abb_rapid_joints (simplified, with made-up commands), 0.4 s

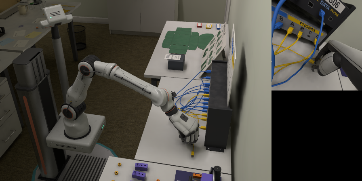R joints 12 20 87 -11 39 -4, 756 -121 22, 4 5 -100, 96 -28 3, 10, tips 21 43 177, 22 89 178, 9 62 106, -14 57 94, -30 56 85. Torso joints 237. Base. Camera 818 -1356 1144, -22 81 -55, 97 24 -3
MoveAbsJ [11.8,20.2,87.4,-10.6,39.1,-4.1], v10, fine, tool0;
g_MoveTo 10.5;
Set_thumb [21.5,43.5,177.1];
Set_index [21.8,88.6,178.3];
Set_middle [9.1,61.9,105.7];
Set_ring [-14.0,57.0,94.2];
Set_little [-30.1,55.8,84.8];
Set_torso [236.6];
Set_base [0.0,0.0,0.0];

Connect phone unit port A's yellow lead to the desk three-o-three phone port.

MoveAbsJ [10.4,20.3,87.2,-12.2,39.0,-1.6], v40, fine, tool0;
g_MoveTo 9.1;
Set_thumb [21.7,44.9,176.0];
Set_index [21.5,88.7,178.4];
Set_middle [9.0,61.7,105.6];
Set_ring [-14.1,57.1,94.4];
Set_little [-30.1,55.8,84.4];
